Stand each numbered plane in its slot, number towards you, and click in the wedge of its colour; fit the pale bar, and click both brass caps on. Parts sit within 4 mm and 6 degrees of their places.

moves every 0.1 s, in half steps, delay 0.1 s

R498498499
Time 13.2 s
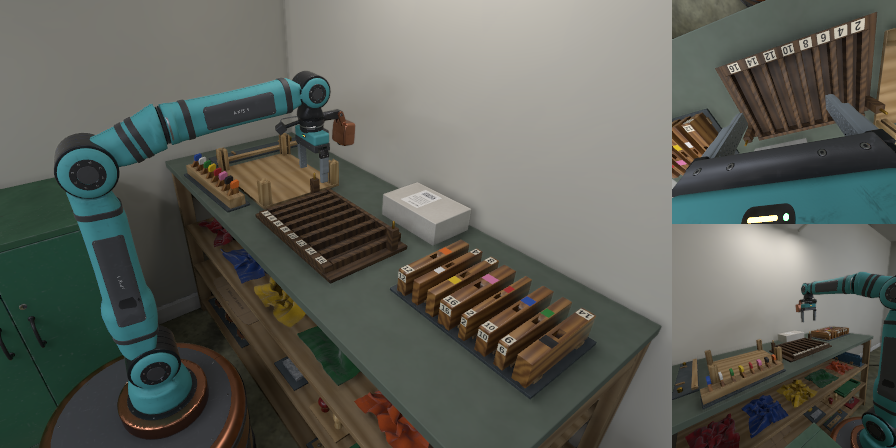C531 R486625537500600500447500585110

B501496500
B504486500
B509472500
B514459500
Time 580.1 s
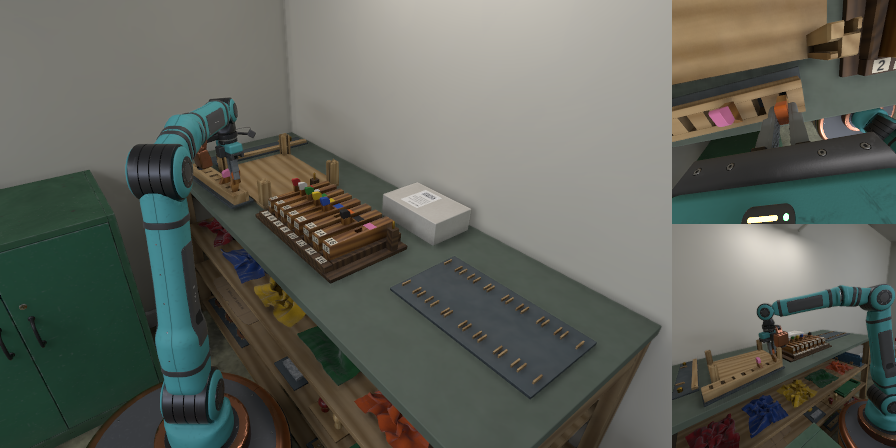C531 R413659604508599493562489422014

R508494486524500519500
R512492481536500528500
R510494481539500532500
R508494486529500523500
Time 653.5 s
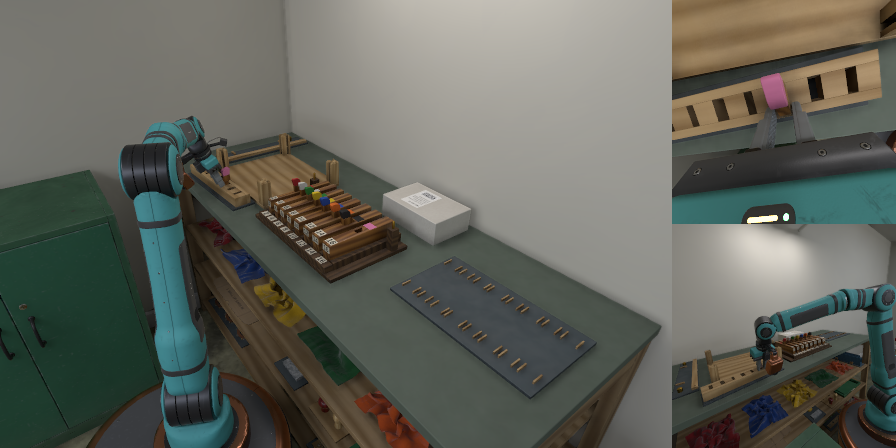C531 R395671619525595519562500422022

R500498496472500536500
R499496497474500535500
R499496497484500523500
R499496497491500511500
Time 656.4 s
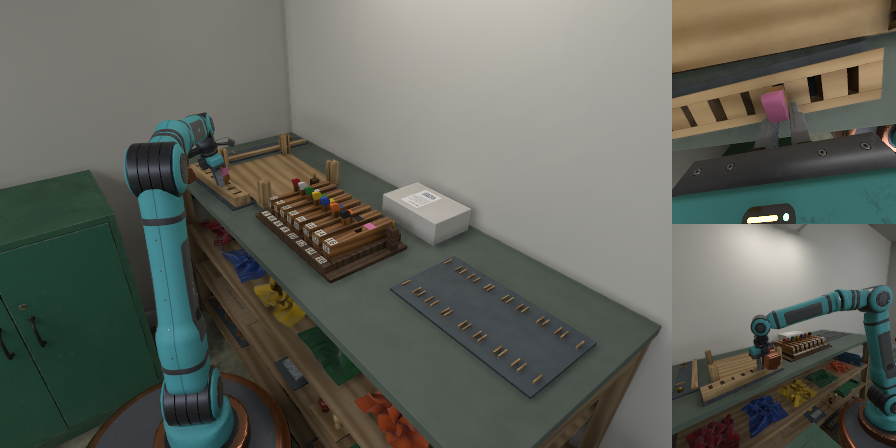C531 R395672618515598512563500422016

R502528501507502490500
R502528501506502492500
R502528501506500492500
R502528501508500492500
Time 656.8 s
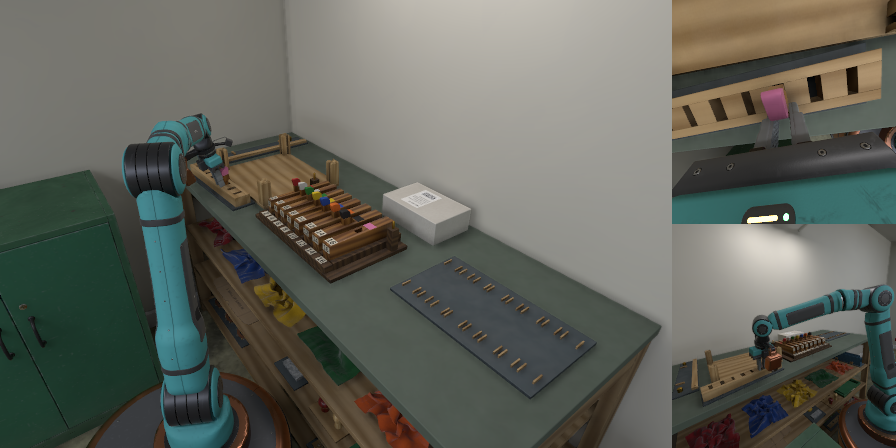C531 R395672618519597515563500422016

R502528501508500491500
R504528502508502491500
R504528502506502492500
R504528502505502493500
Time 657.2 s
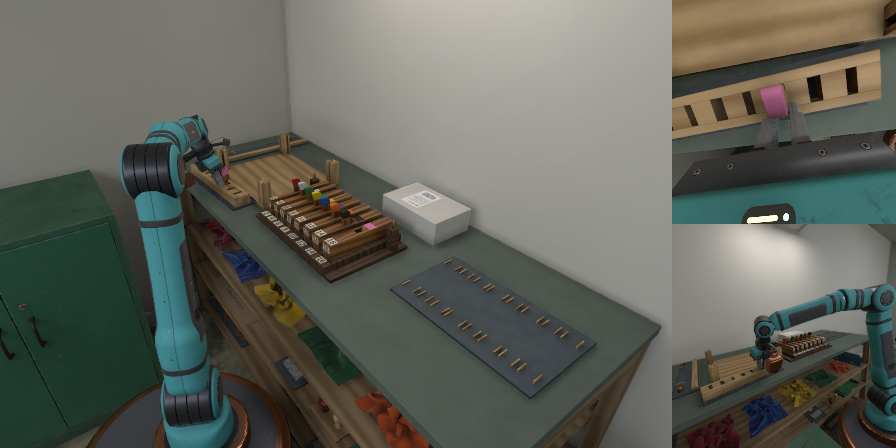C531 R395672618523595519563500422016

R504528502505500493500
R504528502506500492500
R504528502506500492500
R504526502506500492500
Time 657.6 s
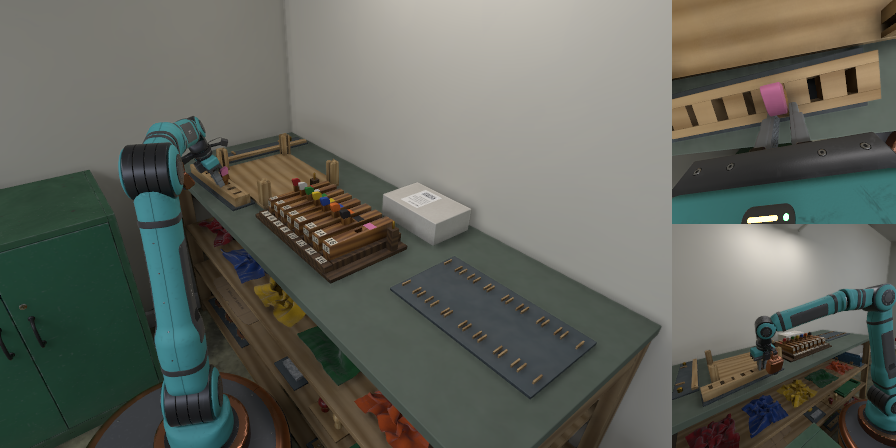C531 R395671618526594521563500422016

R504526502506500492500
R504526502506500492500
R504526502505500493500
R504526502504500495500
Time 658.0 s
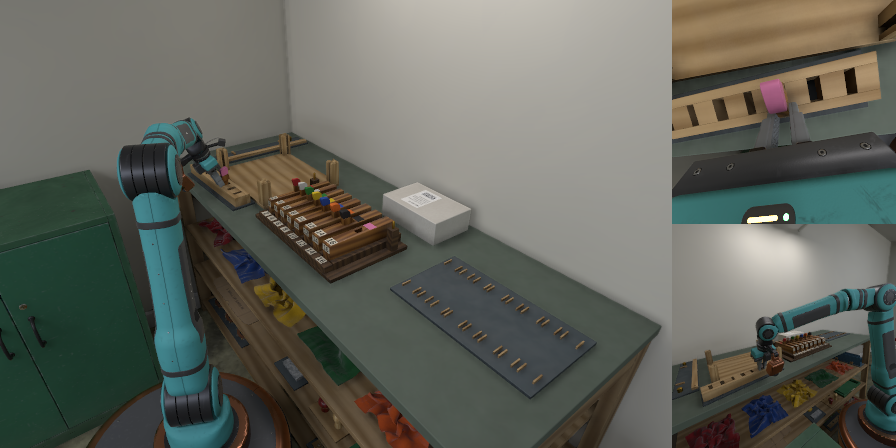C531 R395671618530592524563500422016

hold
hold
hold
R502508501501502498510
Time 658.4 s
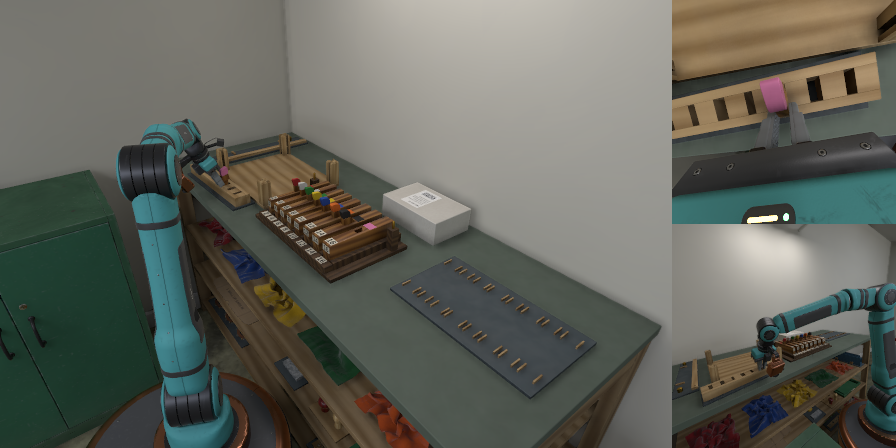C531 R395671618532591526563500422016

R501492498500502500507
R499490497
R501490498499500502500
R506494501491500511500
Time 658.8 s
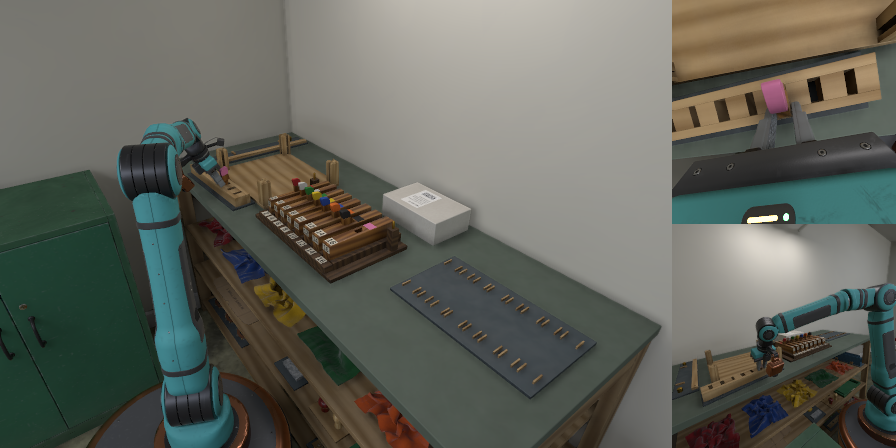C531 R395671619532591525562500422022

R512500507482500523500
R517504512475500533500
R518502514474500537500
R519500512472500536500
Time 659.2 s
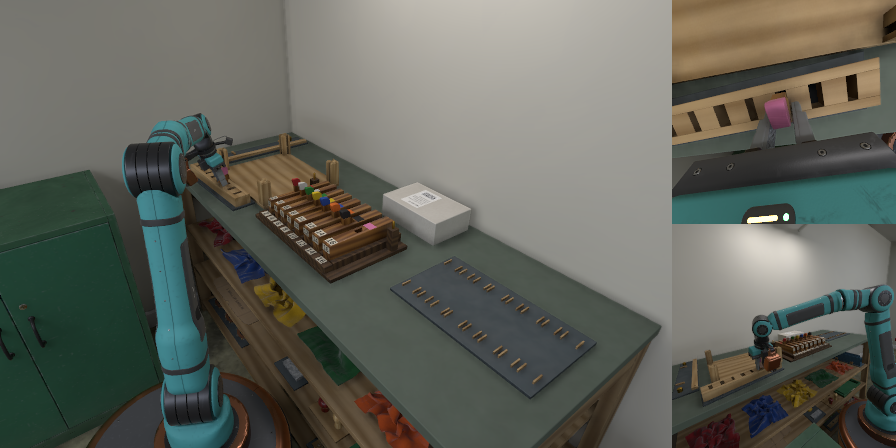C531 R397671620522596517562500422022

R517498512473500532500
R512498507482500523500
hold
hold
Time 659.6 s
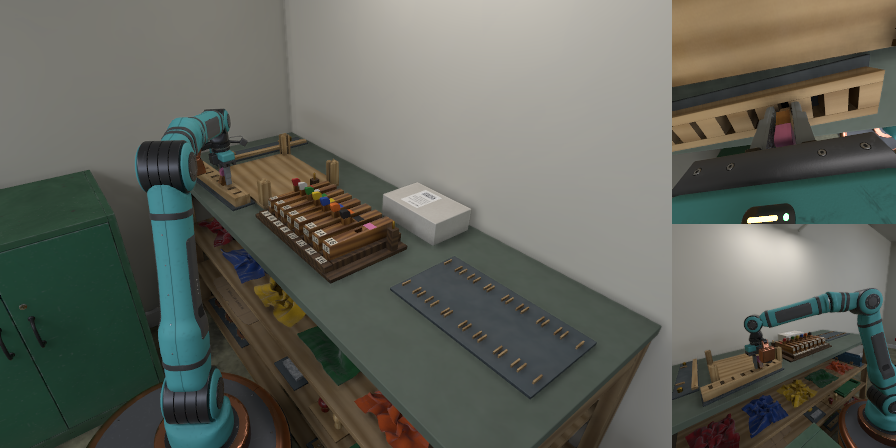C531 R400672623501600501562500422022

hold
R499498497500500500500
hold
hold
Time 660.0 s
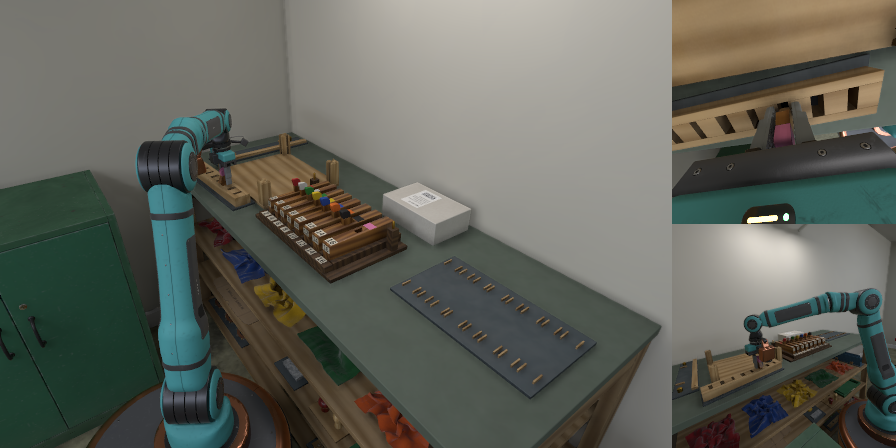C531 R400672622501600501562500422022

R479498482
R462498471
R464498472
R481500483
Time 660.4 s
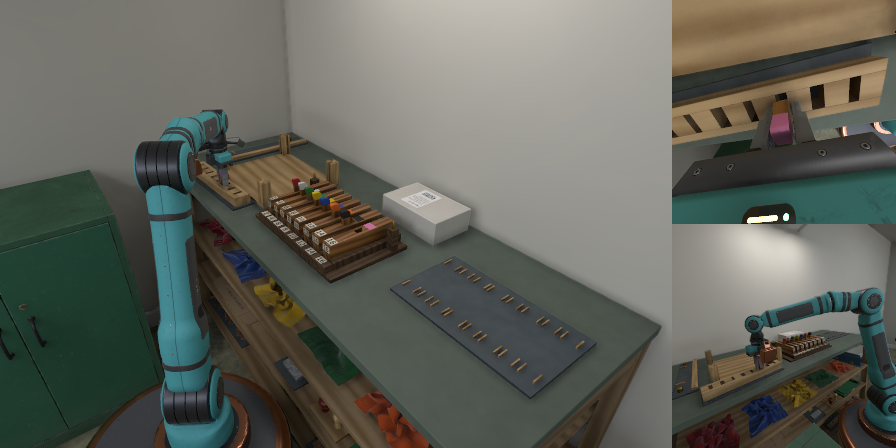C531 R396672620501600501562500422022

R496518494
R499530497
R499530497501500498500
R501530498502500496478
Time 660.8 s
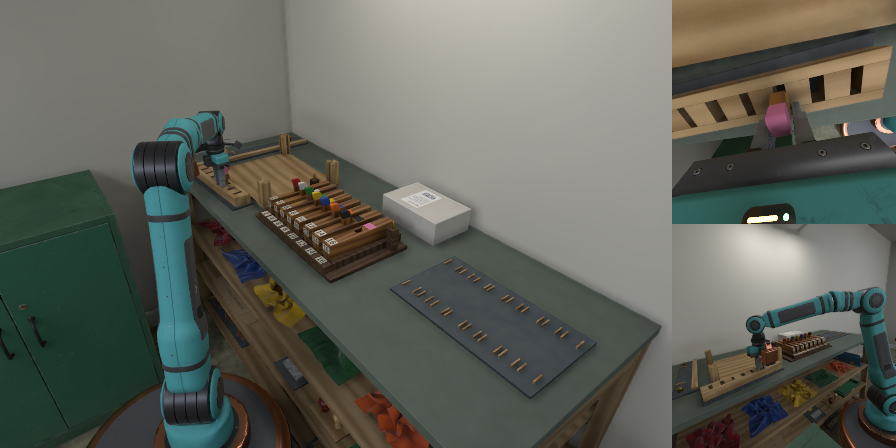C531 R395672619501600501562500422022

R500530500504500495500
R500530500505500493500
R500530500506500492500
R500530500506500492500
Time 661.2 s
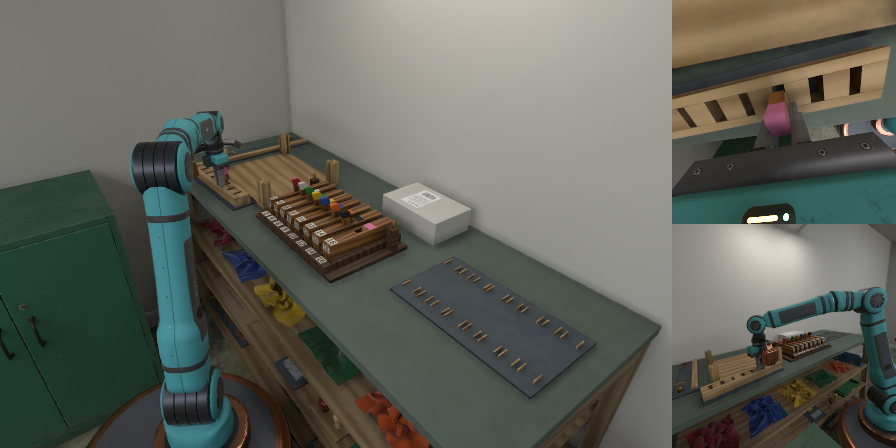C531 R395672618503600502562500422016

R500530500508500491500
R500530500508500491500
R500530500508500491500
R500530500508500491500
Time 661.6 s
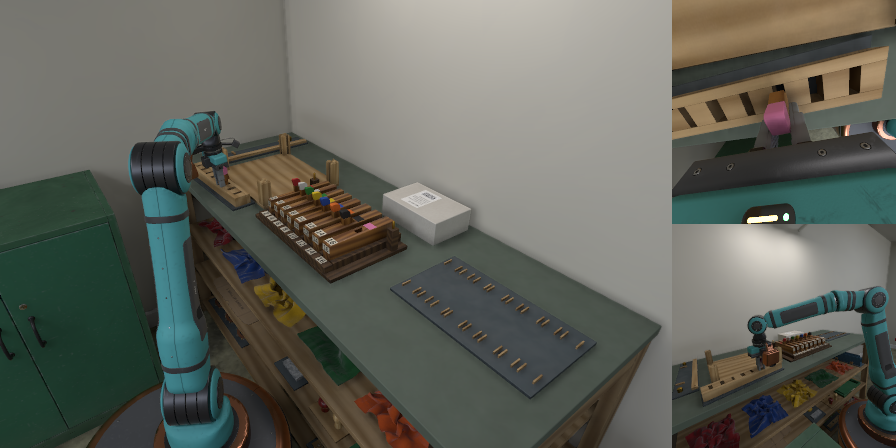C531 R395672618506600505562500422016

R500530500508500491500
R499530502508500491500
R499530502508500491500
R499530502508500491500
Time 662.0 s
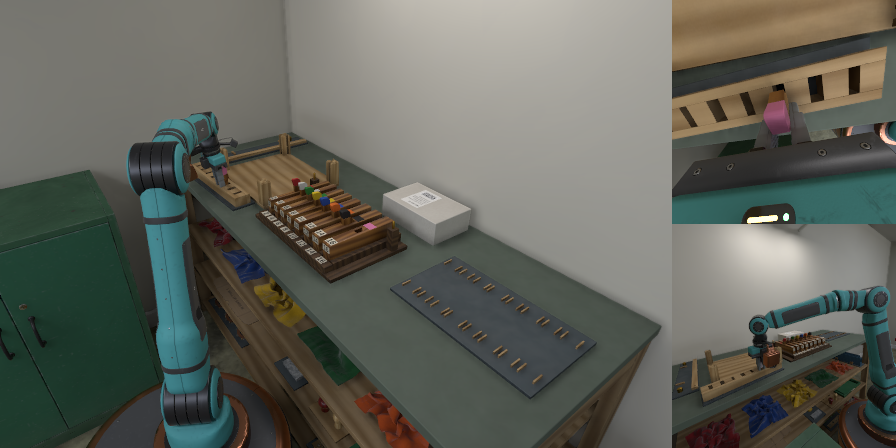C531 R395672618510599508562500422016

R501530503508500491500
R501530503508500491500
R501530503509500489500
R501530503509500489500
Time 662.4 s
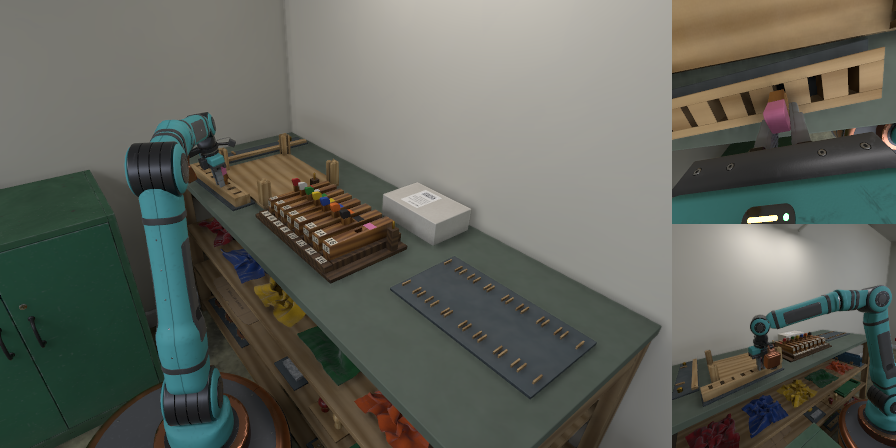C531 R395672618513599511562500422016

R501530503509500489500
R501530503508500491500
R501528503507500490500
R501528503507500490500
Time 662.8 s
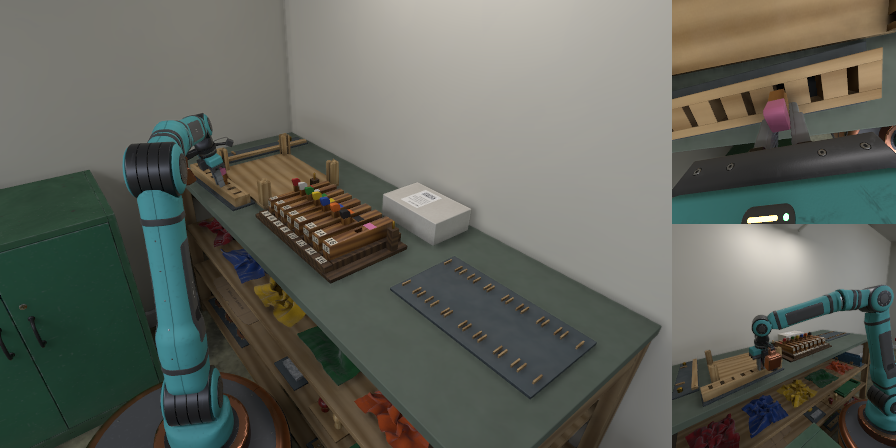C531 R395672618517597514562500422016

R501528503507500490500
R501528503508500491500
R501528503508500491500
R501528503508500491500
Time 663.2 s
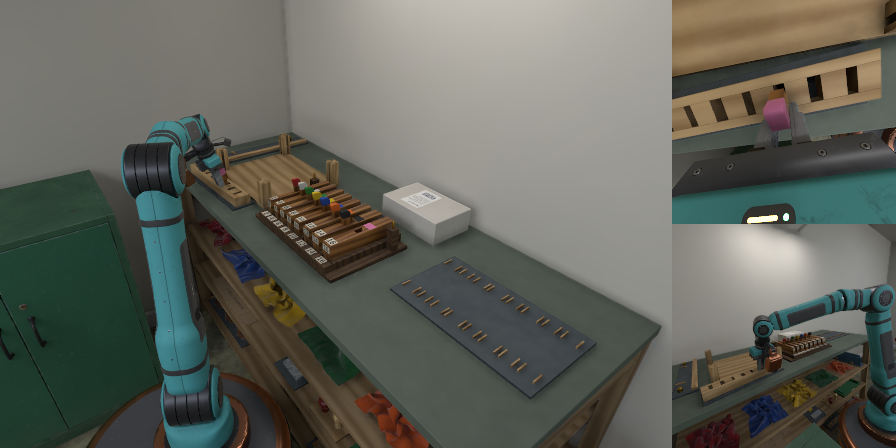C531 R395672618521596517562500422016

R501528503507500490500
R503528503507500490500
R503528503506500492500
R503528503506500492500
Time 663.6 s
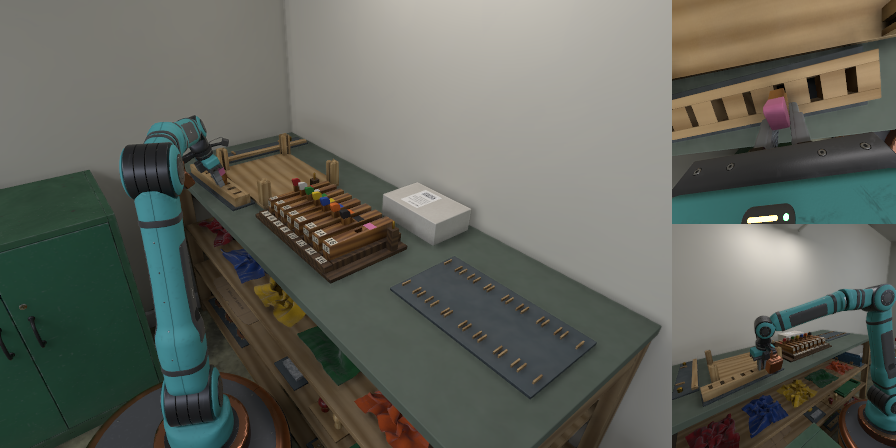C531 R395671618525595520562500422016

R503528503506500492500
R503528503506500492500
R503528503505500493500
hold
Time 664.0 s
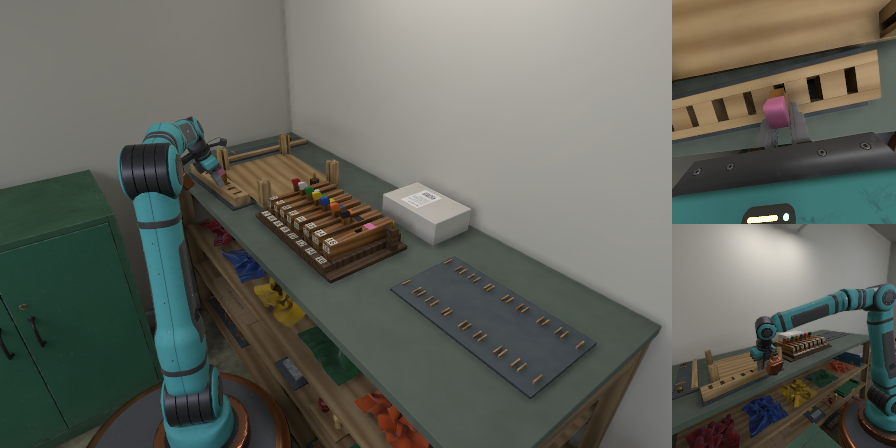C531 R395671618528593522562500422016

hold
R499510502502500496510
R498494499502500496506
R498490499
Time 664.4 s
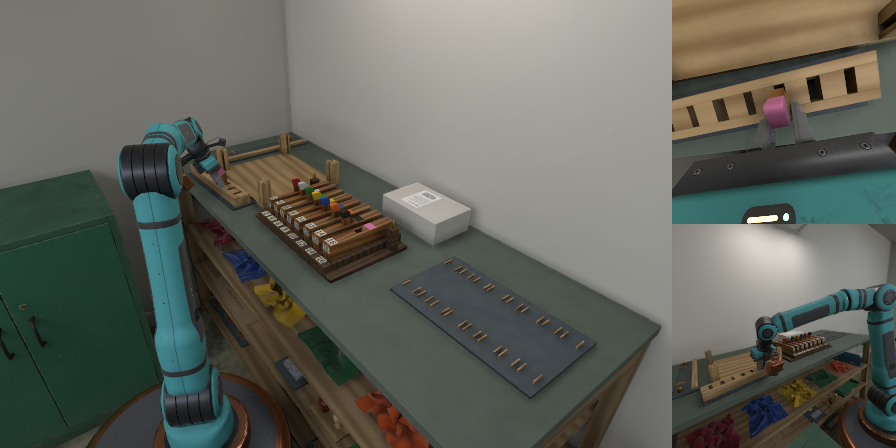C531 R395671618530593523562500422024

R501490498499500502500
R504494500493500512500
R509500504484500522500
R514502508479500530500
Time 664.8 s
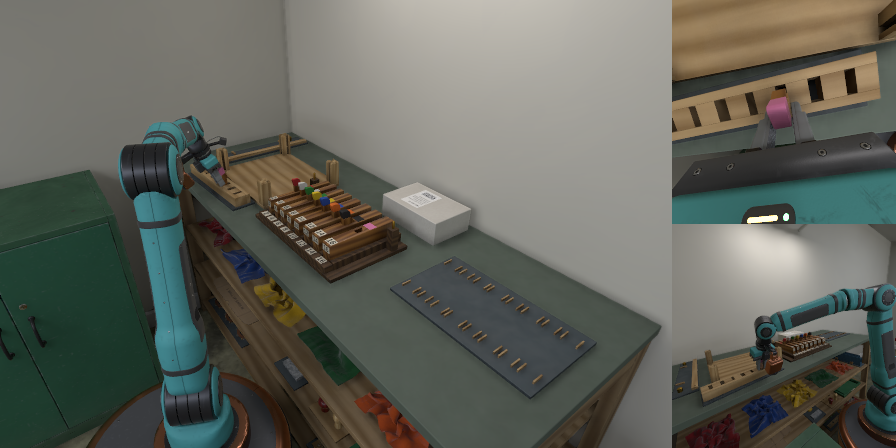C531 R396671619527594521562500422022

R515502511475500533500
R515500511475500533500
R513500510476498531500
R508498506482500521500
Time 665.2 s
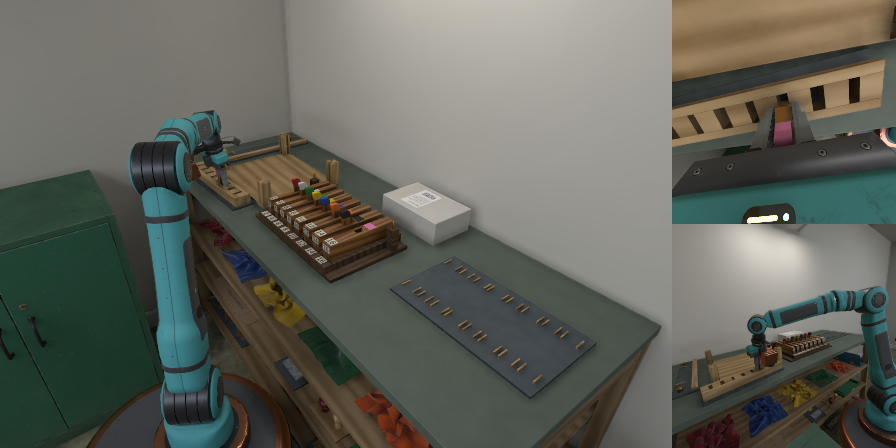C531 R398672621508599506562500422022

R504496500491500511500
hold
hold
hold
